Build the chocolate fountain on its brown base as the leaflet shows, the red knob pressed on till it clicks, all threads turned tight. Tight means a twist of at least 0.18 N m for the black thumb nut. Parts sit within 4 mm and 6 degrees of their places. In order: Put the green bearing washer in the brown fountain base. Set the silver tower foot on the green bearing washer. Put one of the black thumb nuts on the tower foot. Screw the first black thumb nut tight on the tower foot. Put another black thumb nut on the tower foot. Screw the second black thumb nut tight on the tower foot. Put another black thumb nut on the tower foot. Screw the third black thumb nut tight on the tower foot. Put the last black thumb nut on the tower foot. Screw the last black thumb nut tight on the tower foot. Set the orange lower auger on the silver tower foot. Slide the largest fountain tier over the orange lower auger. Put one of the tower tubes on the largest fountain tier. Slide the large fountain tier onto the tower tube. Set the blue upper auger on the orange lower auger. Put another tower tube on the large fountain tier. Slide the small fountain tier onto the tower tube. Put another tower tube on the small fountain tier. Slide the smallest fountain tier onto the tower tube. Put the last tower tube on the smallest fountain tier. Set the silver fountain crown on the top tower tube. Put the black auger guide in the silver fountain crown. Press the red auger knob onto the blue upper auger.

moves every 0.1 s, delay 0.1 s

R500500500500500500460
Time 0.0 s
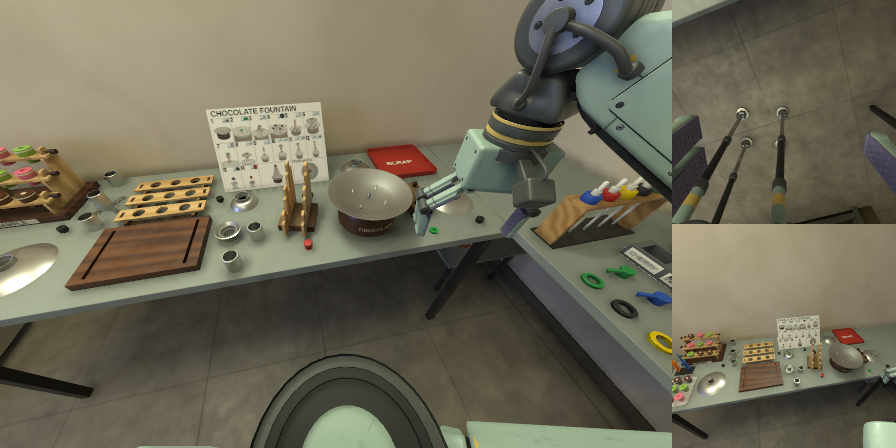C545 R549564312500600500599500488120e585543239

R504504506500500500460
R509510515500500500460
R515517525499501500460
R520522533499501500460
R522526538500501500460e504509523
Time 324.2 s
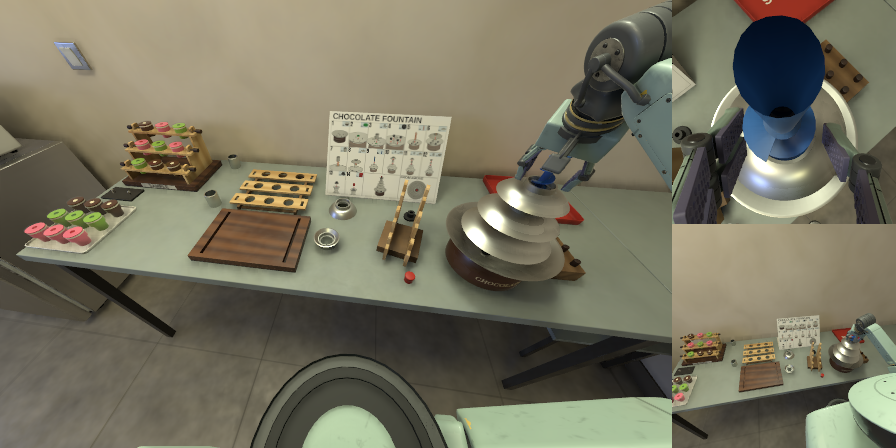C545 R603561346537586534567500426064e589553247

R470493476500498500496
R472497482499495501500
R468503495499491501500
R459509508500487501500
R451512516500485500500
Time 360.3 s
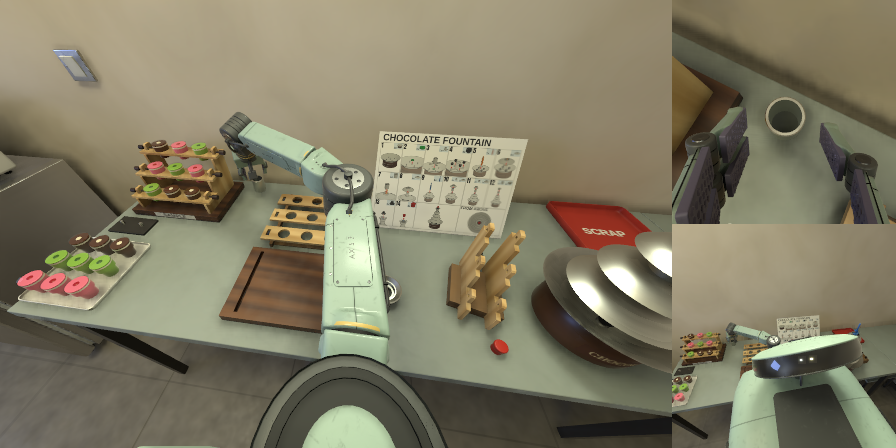C545 R424611428481582553594500534060e504568338

hold
hold
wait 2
R500499500
hold
hold
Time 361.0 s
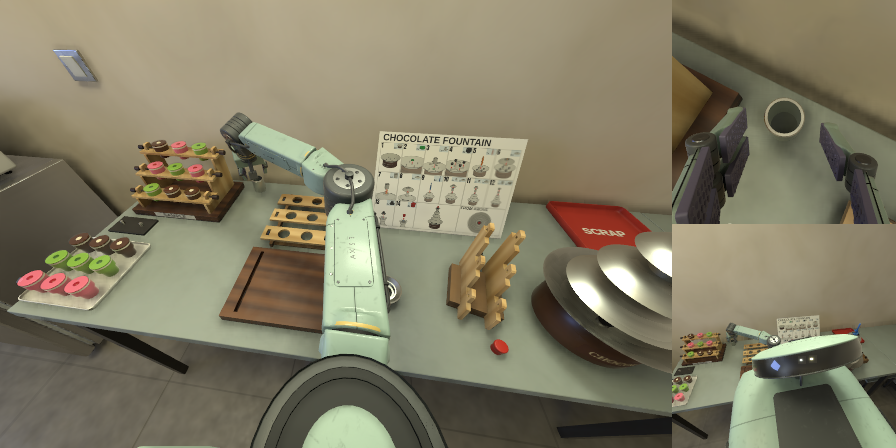C545 R424611429481582554594500534060e505568338

hold
R499511505
R497522510
R496529511
R496528510
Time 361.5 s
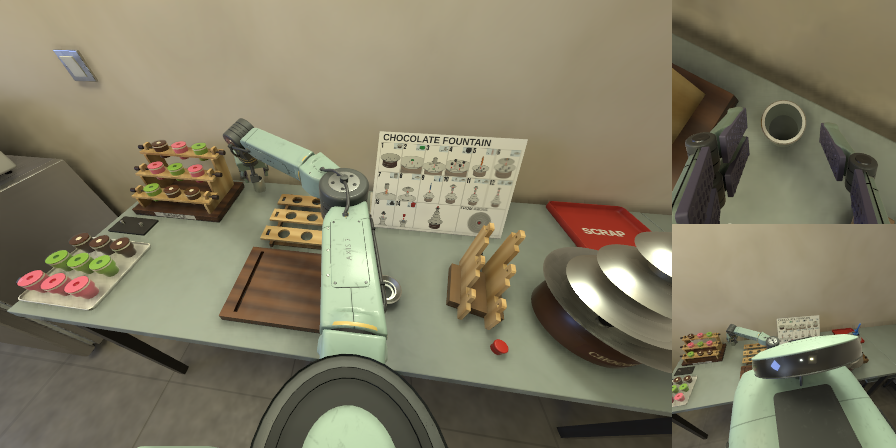C545 R423617431481582554594500534060e503570338

R497522508
R497516505
R499508503
hold
hold
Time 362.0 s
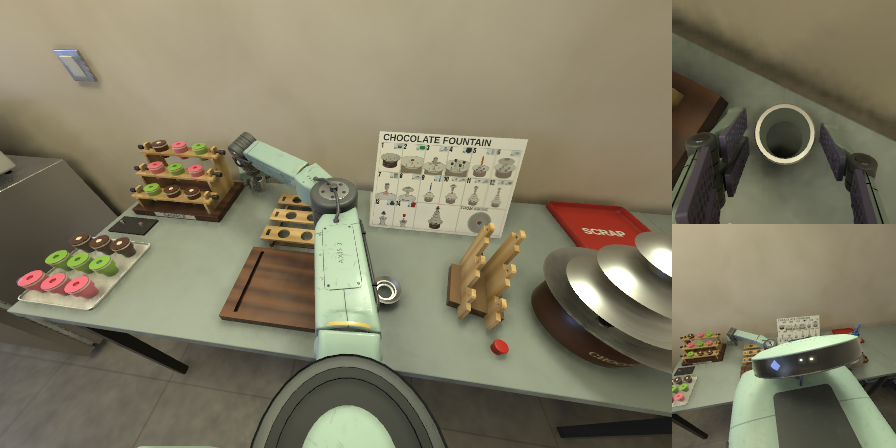C545 R422626434481582554594500534060e499576338

R500500500500500501475
hold
hold
hold
hold
hold
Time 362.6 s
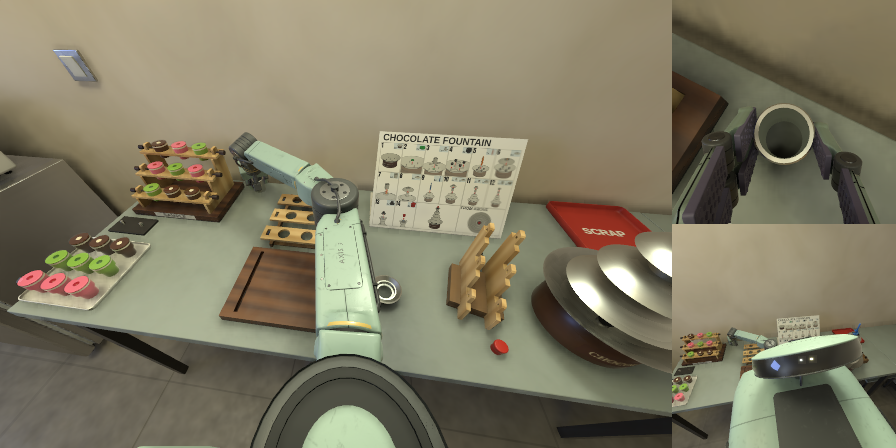C545 R422626434480582554594500534044e499576338

hold
hold
hold
hold
R500490500
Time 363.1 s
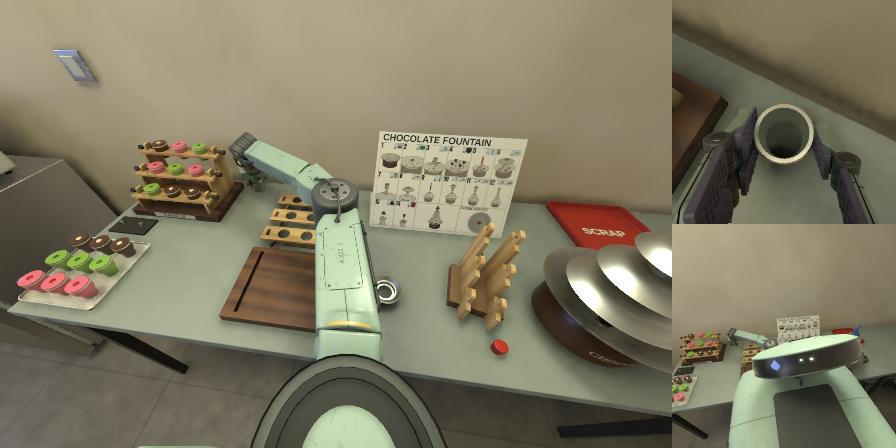C545 R422626434480582554594501534043e499576338

R501480499
R507477496501503500500
R514480493501506500500
R524479489500507500500
R534474485500507500500
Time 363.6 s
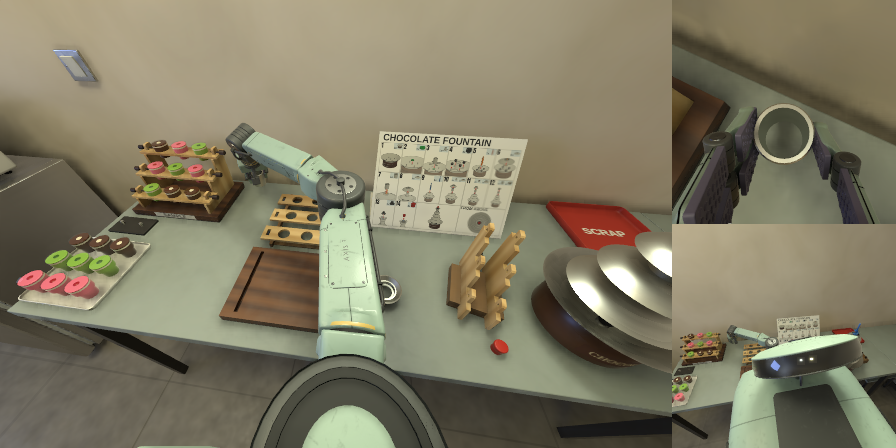C545 R425618433482581556595500530043e503571338

R540471481500507500500
R540472480500507500500
R541472480500507500500
R541473481500507500500
R542473481500507500500e535485485
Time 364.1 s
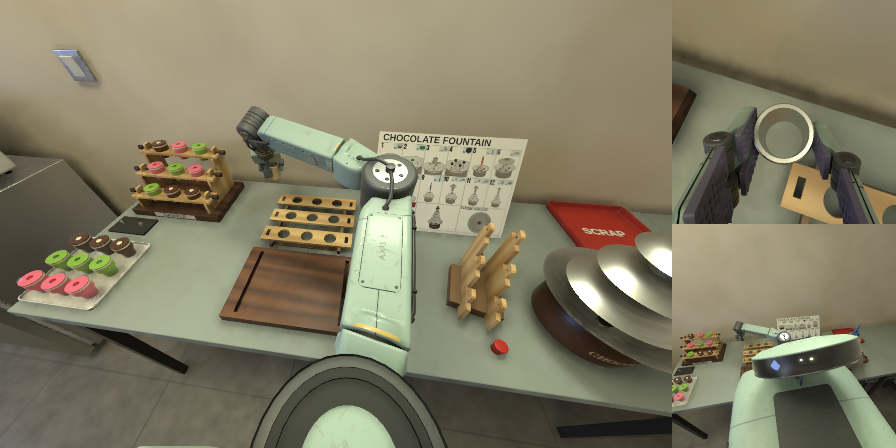C545 R446603423489580559598500517043e525560334

R543473481500508500500e534486483
R542474481500508500500
R543474481501508499500
R544474481501509499500
R544476482501511500500
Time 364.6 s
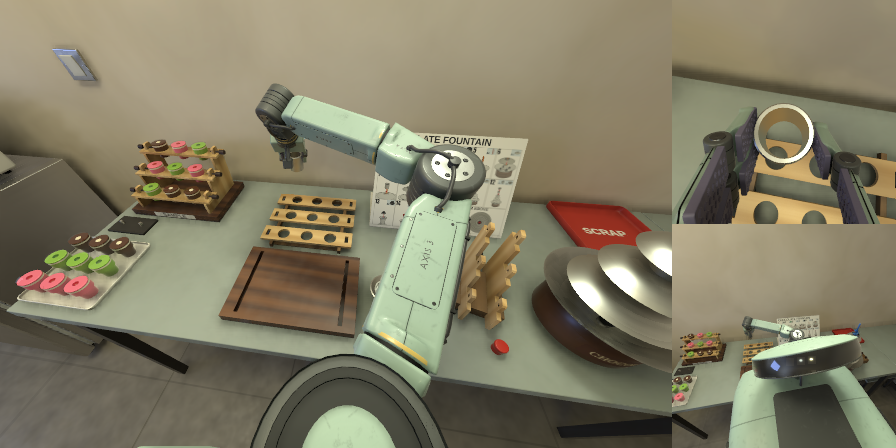C545 R469588413498579561600500503043e543551324

R546477482502512500500
R547479482502513500500e525498481
R547480482501515500500e522505485
R548482482500516500500e519499483
R548482481499515499500e517491479
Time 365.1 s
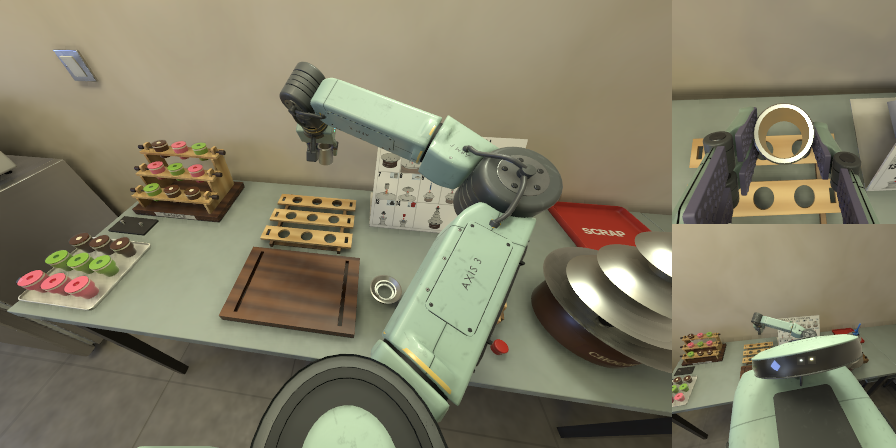C545 R493577403512577562598501480043e557548312

R548481480499515500500e516489478
R547482480498515501500
R547483480498514501500
R548483480498514500500
R548482479498513500500
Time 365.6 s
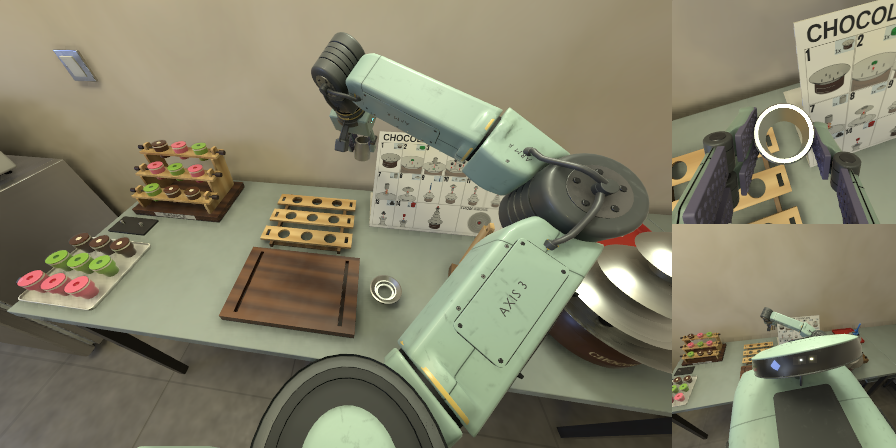C545 R516568394526578556590501457043e567543300

R546483479498512501500
R546483480498511501500e512497478
R544484481498510501500
R540486482498508501500
R530488486499506500500
